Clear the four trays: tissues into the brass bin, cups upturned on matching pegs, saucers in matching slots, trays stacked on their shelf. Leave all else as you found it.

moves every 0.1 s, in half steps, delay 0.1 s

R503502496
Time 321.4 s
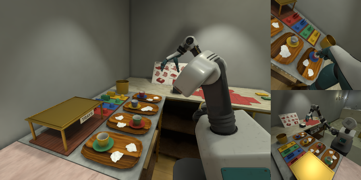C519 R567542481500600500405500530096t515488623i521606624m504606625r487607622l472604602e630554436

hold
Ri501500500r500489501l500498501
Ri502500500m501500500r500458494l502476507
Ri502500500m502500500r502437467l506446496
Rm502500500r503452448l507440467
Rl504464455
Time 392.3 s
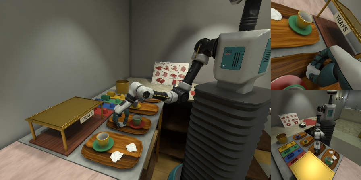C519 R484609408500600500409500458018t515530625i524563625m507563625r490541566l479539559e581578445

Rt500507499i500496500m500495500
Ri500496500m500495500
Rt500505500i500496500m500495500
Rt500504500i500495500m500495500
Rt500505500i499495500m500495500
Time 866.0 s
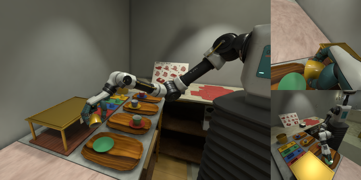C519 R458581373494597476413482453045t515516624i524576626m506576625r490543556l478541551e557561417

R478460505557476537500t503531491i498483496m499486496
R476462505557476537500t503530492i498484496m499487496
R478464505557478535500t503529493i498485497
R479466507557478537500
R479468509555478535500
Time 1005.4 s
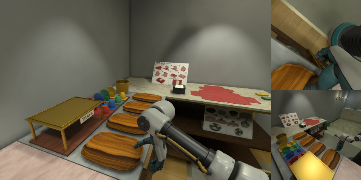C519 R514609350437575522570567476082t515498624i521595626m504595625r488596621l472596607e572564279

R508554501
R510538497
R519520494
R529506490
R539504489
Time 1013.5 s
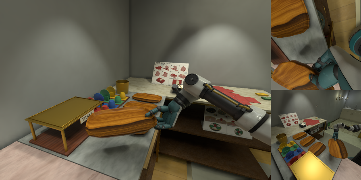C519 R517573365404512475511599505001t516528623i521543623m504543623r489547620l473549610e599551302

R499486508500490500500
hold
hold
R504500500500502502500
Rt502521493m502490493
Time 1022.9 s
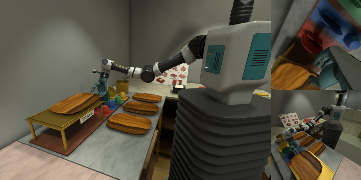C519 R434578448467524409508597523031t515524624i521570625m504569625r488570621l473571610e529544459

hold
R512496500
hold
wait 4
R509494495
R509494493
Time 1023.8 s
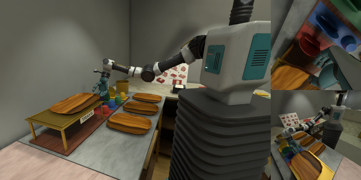C519 R435578451468524409508597523031t515524624i521570625m504569625r488570621l473571610e530544461

hold
hold
R512496499
hold
R510494499
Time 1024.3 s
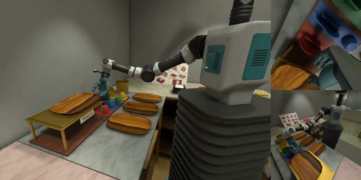C519 R435578450468524409508597523031t515524624i521570625m504569625r488570621l473571610e530544460

R508488497
R505480493
R501470490
R496464486
R496468484
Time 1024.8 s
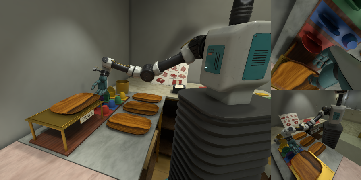C519 R433574449468524409508597523031t515524624i521570625m504569625r488570621l473571610e529543460

R499480480
R501488474
R500494468
R497494464m500499500
R497496462
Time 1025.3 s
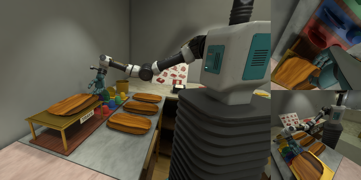C519 R430571443468524409508597523031t515524624i521570625m504570625r488570621l473571610e526541456

R497496460
R499498460
R499498464m500501501
R502498469
R503496477
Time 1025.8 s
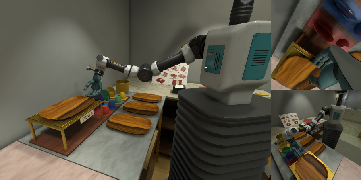C519 R427571435468524409508597523030t515524624i521569625m504569625r488570621l473571610e524541451

R506498485
Rm500501500
hold
hold
R518492512t500493500i500509500m500510500r500508500l500508500
R521486526500502500500t500481500i500523500m500519500r500518500l500519499
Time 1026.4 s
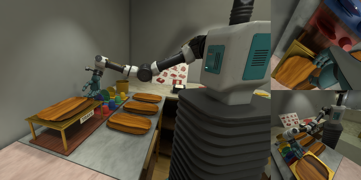C519 R426571432468524409508597523031t515524624i521569625m504569625r488570621l473572610e523540448

R527472535502506498500t500475500i500528499m500529499r500519501l500522497
R528464529505512495500i500517500r500518500
R536484514517524488500m500509500l500507498
R542514499526538481500m500500501l500503499
R545540488531546474500i500499500
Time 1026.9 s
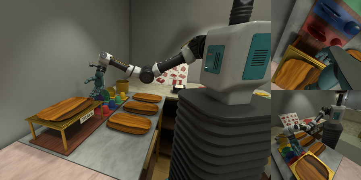C519 R431568439459534415517594529085t515498624i521597625m504598625r488596622l473596607e527544453

R542548485533550472500
R536544485527544476500
R529532488520532483500
R518518496511518491500
hold
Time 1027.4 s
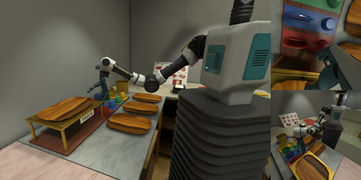C519 R439579437443560444546580538084t515497624i521596625m504597626r488596622l472597606e533556443

R506500499
R506498499500500500500
hold
B500501499
B498506492
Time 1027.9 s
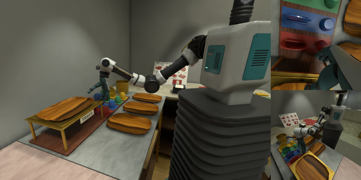C519 R439580437443561445548579538084t515497624i521596625m504597626r488596622l472597606e533557441

B495513482
B493520471
B491527461
B488534451
B486541442
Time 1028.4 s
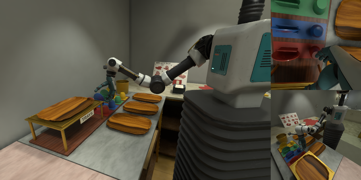C519 R450579445438561451551579533084t515497624i521596625m504597626r488596622l472597606e542557439

B486545436
B485549430
B484552425
B484554422
B484556421
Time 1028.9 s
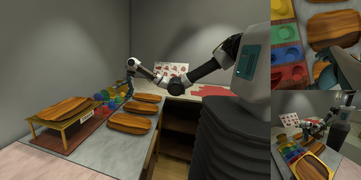C519 R482580457427561469558579519084t515497624i521596625m504597626r488596622l472597606e568557429

B483555422
B483554423
B484551427
B483549428
R502514518 B483545434
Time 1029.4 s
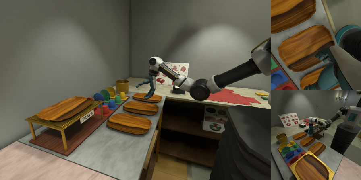C519 R519578458421561492561579503084t515497624i521596625m504597626r488596622l472597606e594556410

B487539443
B490532453
B493527462
B495520472
B496513482
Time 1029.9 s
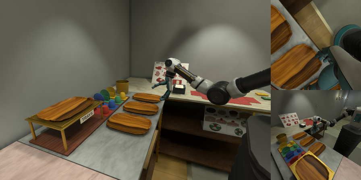C519 R544579457421561506560579490084t515497624i521596625m504597626r488596622l472597606e609555393

R504504501
hold
hold
hold
hold
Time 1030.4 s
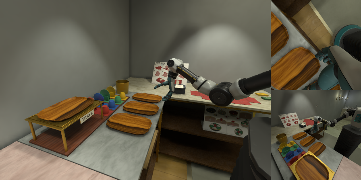C519 R547579457421561508560579489084t515497624i521596625m504597626r488596622l472597606e611555390

hold
hold
hold
R507534493499506494500
R510566487500514488500
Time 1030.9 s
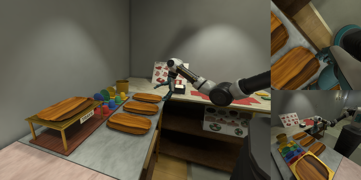C519 R547579457421561508560579489084t515497624i521596625m504597626r488596622l472597606e611555390

R511596478500520482500
R512600480499522480500
R514600480499520480500
R512584486500516484500
R509550491501510492500
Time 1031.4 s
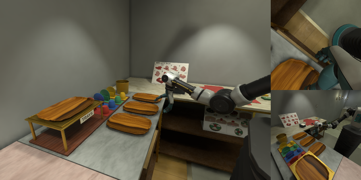C519 R549603452434573519569568478084t515497624i521596625m504597626r488596622l472597606e608561382

R506518497
hold
hold
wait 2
R504502503
R504504503
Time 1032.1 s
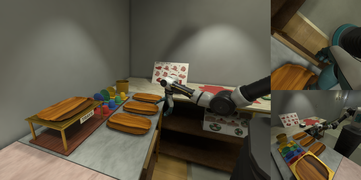C519 R550607452437574522570567476084t515497624i521596625m504597626r488596622l472597606e607562380

hold
R504502500
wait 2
R504528500
R502550498
R503558496
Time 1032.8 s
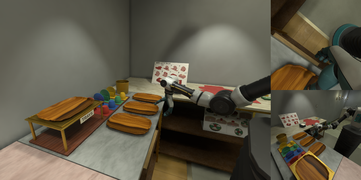C519 R550609453437574522570567476084t515497624i521596625m504597626r488596622l472597606e607562380

R506546497
R516528496
R525512493
R537504489
R543502487
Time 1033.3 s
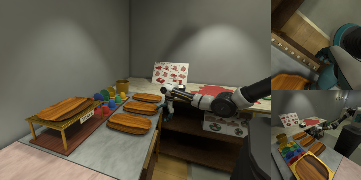C519 R552618451437574522570567476084t515497624i521596625m504597626r488596622l472597606e609564379

R550502484
R554502483
R556502483t500503501
R552504483
R541504487t500504501
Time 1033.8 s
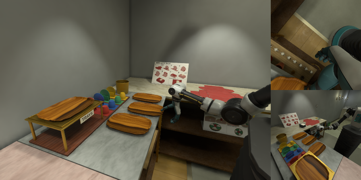C519 R563618448437574522570567476086t515495624i521596625m504597626r488596622l472597606e621571375

R527504493
R516502496t500505501
Rt500506501
hold
Rt500506500
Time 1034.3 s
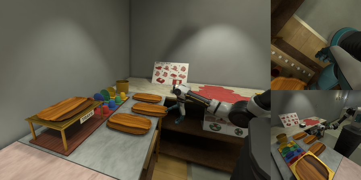C519 R569618446437574522570567476086t515495624i521596625m504597626r488596622l472597606e627573374

Rt500506500
R502502502500500502500t500501500i500495500m500496500r500495500l500497501
R500502502503500508500t500499501
R496500502506500517500i500495500m500496500r500495500l500499501
R493498505510500529500i500495500m500495500r500495500l500491502
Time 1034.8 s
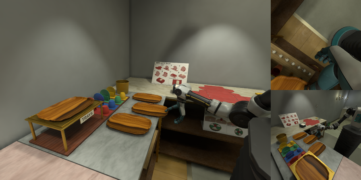C519 R569618446434572523568570477082t515495625i521592625m504593626r488592622l472594607e628573374

R489498505513500537500t500499500i500495500m500495500r500495500l500489502
R487498506513500541500i500495500m500495500r500495500l500494501
R485498506513500543500t500498500i500495500m500495500r500495500l500499499
R485496506515498542500i500495500m500495500r500495500l500497499
R485498506515498542500i500495500m500495500r500495500
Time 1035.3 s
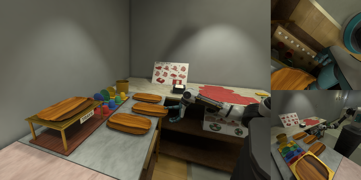C519 R564616448415544529542590485076t515493625i521584625m504585626r488584622l473585609e641575372

R485498508515500542500t500499500i500495500m500495500r500495500l500495500
R485500508513500539500i500495500m500495500r500495500l500494500
R487500506510500535500t500499500i500495500m500495500r500495500l500494500
R491500505509500527500i500495500m500494500r500495500l500495500
R496502502506500519500i500495500m500494500r500495500l500494500
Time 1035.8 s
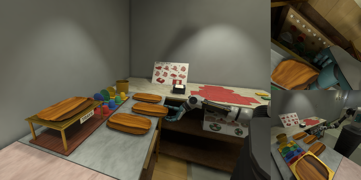C519 R559614449406511532510599496069t515492624i521576625m504577626r488576622l473575609e650576369

R498502502503500512500i500495500m500494500r500495500l500495500
Ri500495500m500494500r500495500l500495500
Ri500495500m500494500r500495500l500495500
Ri500495500m500494500r500495500l500495500
Ri500495500m500494500r500495500l500495500
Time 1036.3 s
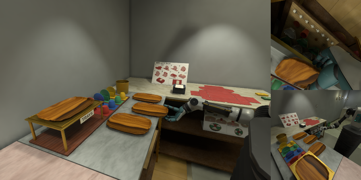C519 R558614450405503532503600499060t515492624i521567625m504567626r488568622l472567609e651576368

Ri500495500m500494500r500495500l500495500
Ri500495500m500494500r500495500l500495500
Ri500495500m500494500r500495500l500495500
Ri500495500m500494500r500495500l500495500
Ri500495500m500494499r500495500l500495500
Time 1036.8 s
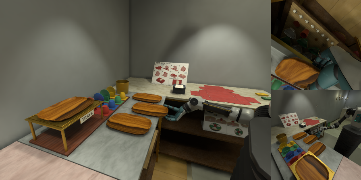C519 R558614450405503532503600499052t515492624i521560626m504558626r488560622l472559609e651576368

Ri500494500m500498499r500495500l500495500
Ri500494500r500495500
Rt500502500i500498499m500498499r500493500l500496500
Rt500510502i500496498m500497499
Rt501522503i499491495m500494497r500496498
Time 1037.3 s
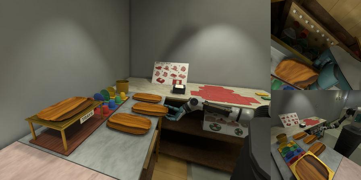C519 R558614449405504532503600499045t515494625i521553625m504554625r487552622l472552609e651576368

Rt501534501i499486493m500491496r501496497l501501500
Rt501530499i499487494r501496498l501499500
Rt501519498r500498499
Rt502527489i497484494m501491499l500497500
Ri496483493m501491498
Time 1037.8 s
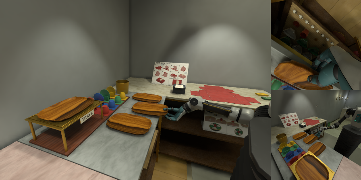C519 R558614450405504532504600499007t516524626i522545622m504546622r488547620l473550609e651576368

Rt501522490i496481490m501490496r501498500l500499500
Rt501518493i497481489m500491495r501500500
R502494500
R502486500
R504470501
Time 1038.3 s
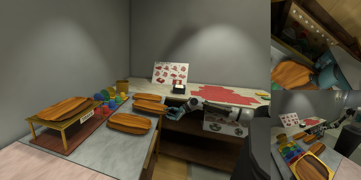C519 R558613449405504532504600499001t516527623i520542623m504542623r489547619l472549609e651576368

R504454501
R503436506502496502500
R501426510502488502500
R495418527502474500500
R489416540502460498500
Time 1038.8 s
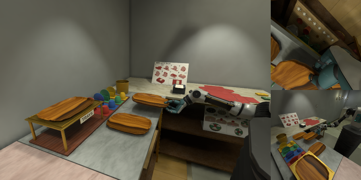C519 R557598451404504527504600499001t516527623i520542623m504542623r489547619l472549609e655573372

R486416550501450496500
R486418550501448496500t501519494i497482489m501492495r499501500
R486418548502448498500
R486420546502450498500
R487432540502458498500
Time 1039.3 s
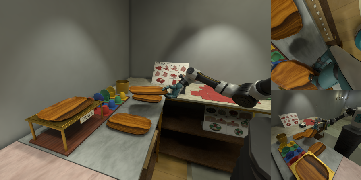C519 R553578461401508485508600503001t516526623i521542622m505542623r488547619l472549609e644558394

R488446532502466498500
R494470515500480500500
Rt501519495m501492494
R504500500
R504500500500500502500
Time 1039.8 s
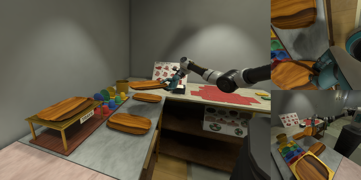C519 R551569465407510466509599505001t516526623i521542622m505542622r488548619l472549609e627543404

hold
hold
Ri497482489m501491494 B501498502
B503494510
B505487520
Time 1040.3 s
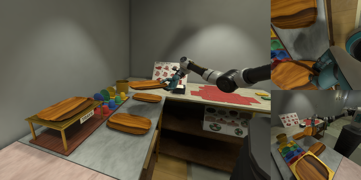C519 R550568465407510465509599506001t516526623i520542622m505542622r488548619l472549609e627543404

B508480531
Ri497481488m501491493 B512474541
B515468550
B517463557
B520459564
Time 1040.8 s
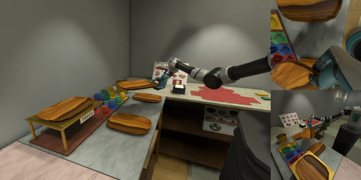C519 R530568469413510452508599507001t516526623i520541622m505542622r488548619l473549609e616542418

B522455571
B523453575
Ri497480487m501490493 B524451577
B524450578
B524451579
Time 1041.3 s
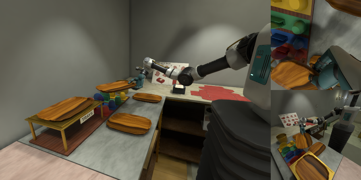C519 R489571470429509430506600507001t516526623i520541622m505541622r488548619l473549609e589544440

R511484478 B524452578
R511488489 B523454575
B522456570
B520459564
B517464556
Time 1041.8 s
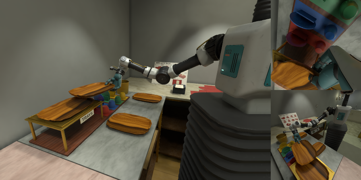C519 R451569453452510413503599509001t516525623i520541622m505541622r488548619l473549609e555546456

B514469549
B512474540
R512492497498502502500 B509481531
B505487520
R508494501 B502494510
